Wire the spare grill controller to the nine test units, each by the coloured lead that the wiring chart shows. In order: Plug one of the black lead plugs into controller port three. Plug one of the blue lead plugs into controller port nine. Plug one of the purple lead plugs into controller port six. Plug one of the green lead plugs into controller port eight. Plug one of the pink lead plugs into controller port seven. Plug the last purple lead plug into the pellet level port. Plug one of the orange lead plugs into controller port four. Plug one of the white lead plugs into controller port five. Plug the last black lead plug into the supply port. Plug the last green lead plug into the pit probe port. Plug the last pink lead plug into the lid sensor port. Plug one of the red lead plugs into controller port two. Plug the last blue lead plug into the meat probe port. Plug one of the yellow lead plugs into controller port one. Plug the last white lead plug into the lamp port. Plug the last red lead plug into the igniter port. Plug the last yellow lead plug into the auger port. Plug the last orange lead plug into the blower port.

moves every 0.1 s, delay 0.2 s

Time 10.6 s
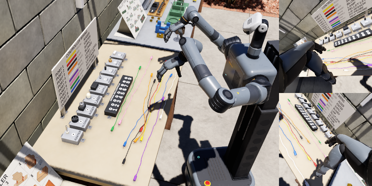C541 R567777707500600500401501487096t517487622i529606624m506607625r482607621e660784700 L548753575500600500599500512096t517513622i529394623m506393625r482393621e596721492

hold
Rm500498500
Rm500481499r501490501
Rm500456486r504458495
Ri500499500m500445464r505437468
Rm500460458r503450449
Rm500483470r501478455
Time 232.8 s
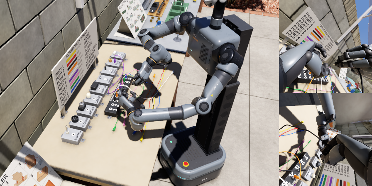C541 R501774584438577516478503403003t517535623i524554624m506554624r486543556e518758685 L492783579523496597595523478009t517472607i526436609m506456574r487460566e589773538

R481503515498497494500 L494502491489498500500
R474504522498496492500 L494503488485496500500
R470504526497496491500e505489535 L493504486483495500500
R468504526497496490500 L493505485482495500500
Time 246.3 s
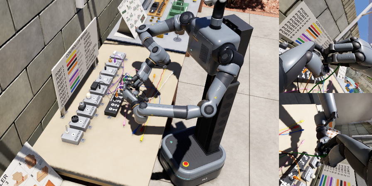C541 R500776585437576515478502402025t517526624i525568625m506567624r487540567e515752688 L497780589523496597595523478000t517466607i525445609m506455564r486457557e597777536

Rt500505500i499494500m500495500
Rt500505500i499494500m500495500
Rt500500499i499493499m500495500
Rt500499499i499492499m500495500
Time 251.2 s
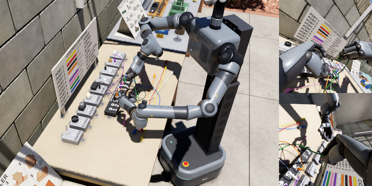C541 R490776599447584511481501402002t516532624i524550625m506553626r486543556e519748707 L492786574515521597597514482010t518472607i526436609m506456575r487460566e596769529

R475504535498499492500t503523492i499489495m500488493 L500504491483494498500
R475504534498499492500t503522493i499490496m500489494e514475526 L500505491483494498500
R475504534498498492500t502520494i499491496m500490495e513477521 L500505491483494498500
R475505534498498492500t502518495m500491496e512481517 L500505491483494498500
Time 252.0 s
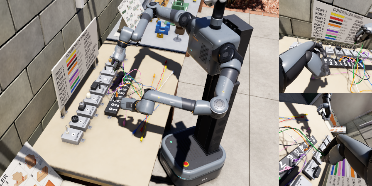C541 R469781629469595502486498401002t516531625i524547624m506552626r486543556e531731729 L491792565502566575600501496010t518472607i526436609m506456575r487460566e603753515

R476512533498498492500t503520494i499492497m500491495 L500512492483494498500e499487496
R477513532498498492500t503521493i499490496m500489495 L499516493483494498500
R477513531498498493500t503523492m500488494 L499519493483493498500
R481517527498499494500t503524492i499489496 L499522494483494498500
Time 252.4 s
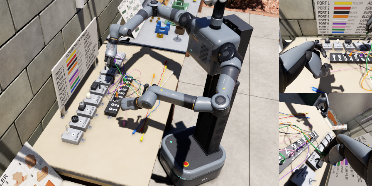C541 R458786644479598498488496401002t516532625i524549624m506553626r486543556e532730731 L491796561499583556600498505010t518472607i526436609m506456575r487460566e604746512

R486521521499499495500 L499523494483494499500
R492527512t503521493i499491496m500489494 L499523494483494499500
R496531505500500499500t502518495i499492497m500490495 L499524493484494498500
R499533502e498512495 L499525495485494498500
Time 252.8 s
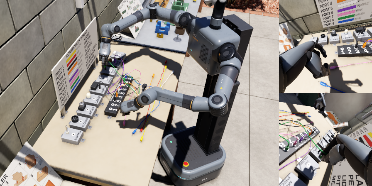C541 R450793656489599495489494401002t516533624i524549624m506553626r486543556e530735728 L490806557497594533599498515010t518472607i526436609m506456575r487460566e601748514

R500531500e498511495 L500528497486495499500
R500526499e499511495 L500530499488496499500
R500522500e499510495 L500531500491497499500
R500515500 L500524501494498499500
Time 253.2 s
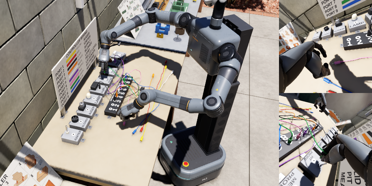C541 R449807657490599495489494401002t516532625i524549624m506553626r486543556e529741726 L490817554498599511597499524010t518472607i526436609m506456575r487460566e598754518

R500510500 L501516501496499500500
R501504500 L501507501
hold
L500499500
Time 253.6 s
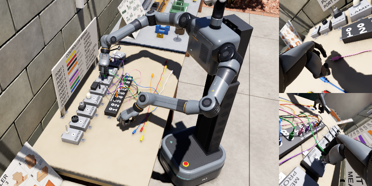C541 R449814657490599496489495401002t516532625i524549624m506553626r486543556e529745724 L490828554499600500596501527010t518472607i526436609m506456575r487460566e595760522

hold
hold
hold
R500501499500499500500 L498503502
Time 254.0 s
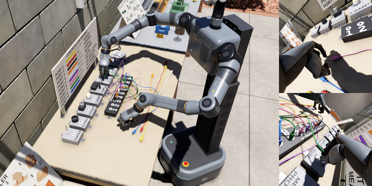C541 R449815657490599496489495401002t516532625i524549624m506553626r486543556e529745724 L490828554499600500596501527010t518472607i526436609m506456575r487460566e595760523

R500503499500499499500 L496506505
R500504500 L493509508
R500504501499500499500 L491511509
R500503500 L493511508e490504509
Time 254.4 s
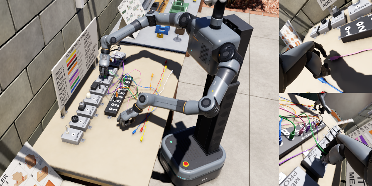C541 R450815657491599496490495401002t516532625i524549624m506553626r486543556e529745723 L489829555499600500596501527010t518472607i526436609m506456575r487460566e594761524

R500502500 L496510506
R501502499 L498509502
R501504499 L500508500
R501504500 L500506500
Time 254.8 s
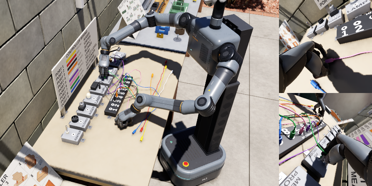C541 R449817657491599495490494401002t516532625i524549624m506553626r486543556e528746723 L486834558499600500596501527010t518472607i526436609m506456575r487460566e591763527

R500505500t503521493i499491496 L500505500
Rt503522492m500489494
Rt503520493
Rt503521493i499490496m500488494 Lt500500501
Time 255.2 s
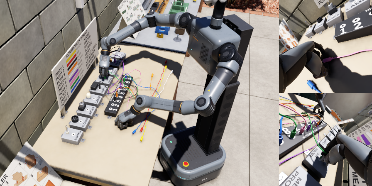C541 R450818657491599495490494401002t516532625i524549624m506553626r486543556e528747722 L486837558499600500596501527010t518472607i526436609m506456575r487460566e590764529

Rt503523492i499489495m500487493
R500502500t504526490i499487494m500486492
R500505501t504531488i499485493m500484491
R501508501t504531487i499485493m500483490
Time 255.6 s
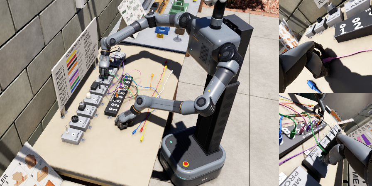C541 R450818657491599495490494401002t516533624i524549624m506553626r486543556e528747722 L486837558499600500596501527010t518472607i526436609m506456575r487460566e590764529

R501511501 Lt499500501
R501512501500499500500t505531487
R501514502
R501515502
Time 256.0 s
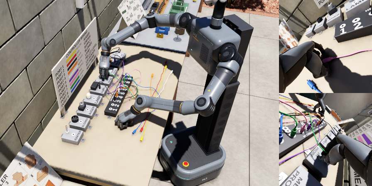C541 R450820657491599495490494401001t516534624i524549624m506553626r486543556e529748722 L486837558499600500596501527009t517471607i526436609m506456575r487460566e590764529

R501513502
hold
R500513502 Lt500502501
hold
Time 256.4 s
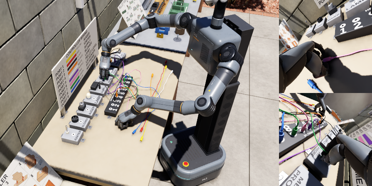C541 R450821657490599494491493401001t516534624i524549624m506553626r486543556e529749722 L487837558498600500596501527008t517471607i526436609m506456575r487460566e590764529

Lt500499500i500502500
Lt500496500i500505500
hold
Li499505500
Li499505500
Lt500498500i500502500
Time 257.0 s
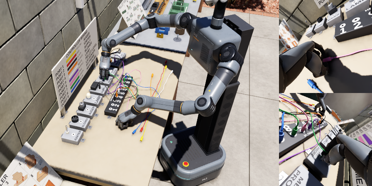C541 R450821657490599494491493401001t516534624i524549624m506553626r486543556e529749722 L487837558499600500596501527003t517468607i525440609m506456575r487460566e591764529

Lt500501499i500501499
Lt501499499i500502498m500500497r500500498
Lr500500497
L498502500t501496499i500504499m500500497
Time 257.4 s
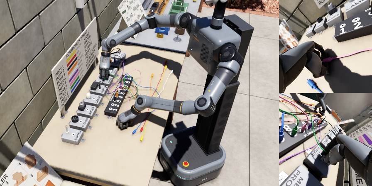C541 R450821657490599494491493401001t516534624i524549624m506553626r486543556e529749722 L487837558498600500596501527002t517468607i525442609m506456575r487460566e591764529

Lm500500497r500500497
Lm500500497r500500497
L497503500m500500497
Lt500497499m500500497r500500497
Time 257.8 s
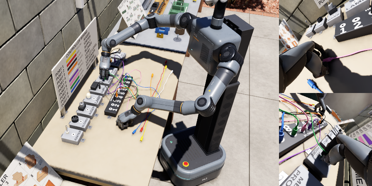C541 R450821657490599494491493401001t516534624i524549624m506553626r486543556e529749722 L487837558498600500596502527001t518467607i525443609m506456570r487460562e591764529

Lm500500497r500499498
hold
hold
R500507501500500499500t502516495i499492497m500491496 L498498500t501494498i500506497r500499499
R500501500500499500500t500499500i500499500m500499500 L498493500501500499500t501490496i499509495m500500499
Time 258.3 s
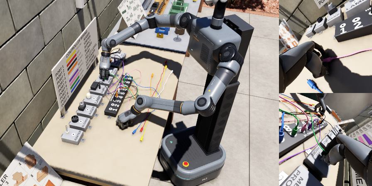C541 R450821657490599494491493401001t516534624i524549624m506553626r486543556e529749722 L487837558498600500596502527001t517467607i525443609m506456566r487459559e590764529

R500501500i500501500m500501500 L498484500503501500500r500499498
R500500500t500499500i500503501 L499477500506503501500t502489496i499510495m500499498
R500497500t500499500i500503500m500502500 L501473501510504501500
R499492500t500499499i501506500m500502499 L502472502514505501500
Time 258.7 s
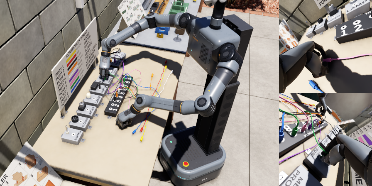C541 R450821657490599494492493401004t516531624i524550625m506555626r486543556e529749722 L486834558499600502596501526000t516466607i525444608m506456565r487458558e591763527

R499481500t501494499i501514499m500510498r500498504 L503474504516505502500i499510494
R500470500t501489499i502520498m500512498r500497506e501483508 L504476506517506502500
R502461499t501493500i501513500r500498507e502479510 L505476507517506502500
R503455498t500499500i500504501m500503500r500499506e501477509 L504476508517506502500
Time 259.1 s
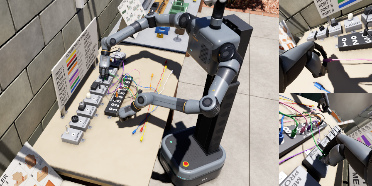C541 R450817657490599494492493401012t516529624i524556625m506559625r486543557e529747723 L487822560497598521598499520000t516466607i525444609m506455564r486458557e596758521

R507456491500501502500t500503500r500500504 L504477508517506502500
R511460483501501504500t500503500 L504477508517506501500
R518466475502501505500t500502500r500500501 L504477508517506501500e503486493
R522468470502502506500r500500501 L504477508517506502500
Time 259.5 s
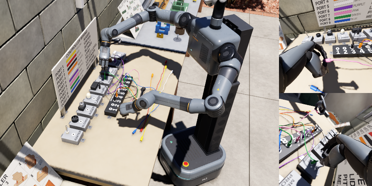C541 R451798655488599494491493401028t517524623i525568625m506568624r487540565e530737728 L488811564497589545599498510000t516466607i525444609m506455564r486458557e599752516

R524469467502502507500 L504479508518506502500
R524469466502502507500 L505480509518506502500
R524471466502502507500 L505483511517507501500
R524472467502502508500 L504486512517507501500
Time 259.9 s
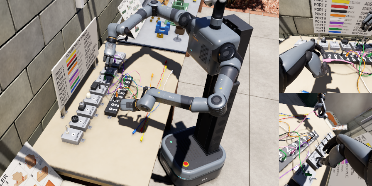C541 R459784643479598497489495401025t517526623i525568625m506567624r487540567e532729731 L490801569499575567600500501000t516466607i525444609m506455564r486458557e601749514

R525476465502502508500 L504488513518506502500
R527480463502502508500 L505490513518506502500
R528484461502502508500 L505490512517506502500
R528488460503502509500 L505490512517506502500
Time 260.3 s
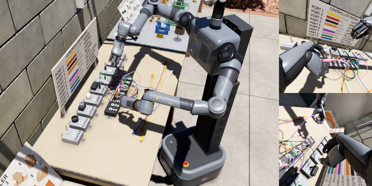C541 R470771628468595501487497401025t517526623i525568625m506567624r487540567e530727729 L492793574505555583600504492000t516466607i525444609m506455564r486458557e602756517

R529490459503502509500 L505490513517507502500
R529490459502502509500 L504490513518507502500e494516515
R529490459502502509500 L504490513518506502500
R529490459503502509500 L505490513517506502500
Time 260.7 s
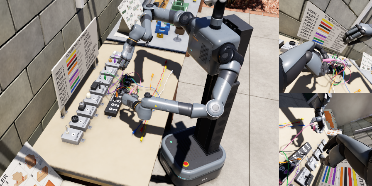C541 R482765611456589506484499401025t517526623i525568625m506567624r487540567e523733719 L495788580511532594598511484000t516466607i525444609m506455564r486458557e601765523

R528490461503502509500 L505490513516506502500
R526491464503502508500 L504491511515505501500t504490496
R520494473502502506500 L503493509512504501500
R513496483501501504500 L502495507507503501500
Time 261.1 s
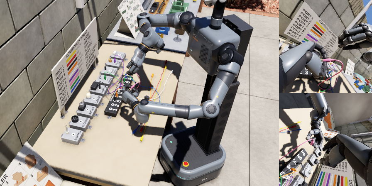C541 R494761593444582511481500402025t517526623i525568625m506567624r487540567e514738699 L497782586520508598596519479000t516466607i525444609m506455564r486458557e598772530

R506498492 L501498504503502500500
hold
hold
hold
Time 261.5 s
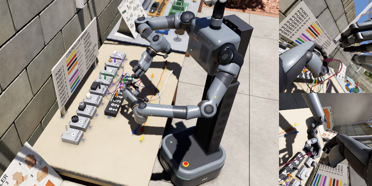C541 R501759585439578514479501402025t517526623i525568625m506567624r487540567e511738687 L498780589524496597595523478000t516466607i525444609m506455564r486458557e596775534

hold
Re502509498
Re506526494
R499500501e511540489
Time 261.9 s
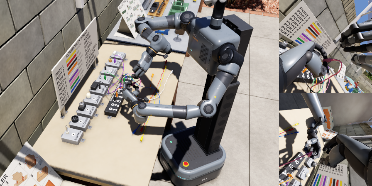C541 R501759585439578514479501402025t517526623i525568625m506567624r487540567e511738687 L498780589524496597595523477000t516466607i525444609m506455564r486458557e596775534

R498500501e514544486
R498500501e517544484
R499500501e521542481
R500500501500501501500e524539479 L501499500
